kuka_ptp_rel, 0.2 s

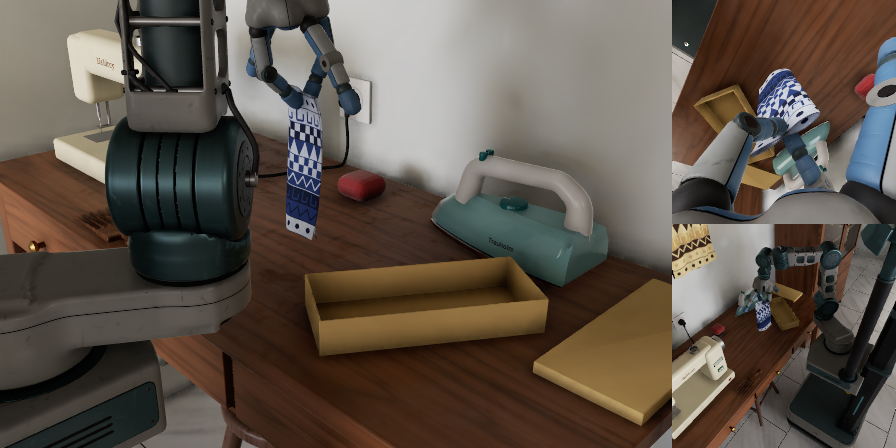R joints 31 -74 -2 101 27 74 24, 490 89 255, 15 -3 -99, 98 -14 15, 1, tips 0 -9 157, 122 0 140, 0 11 157, -114 0 145. Torso joints 507. Camera -127 -642 488, 62 67 -40, 73 -68 -1

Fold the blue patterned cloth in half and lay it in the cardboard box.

PTP_REL {A1 2.50, A2 3.28, A3 0.42, A4 -0.37, A5 0.25, A6 -1.18, A7 -3.08}
GRIP(0.0)
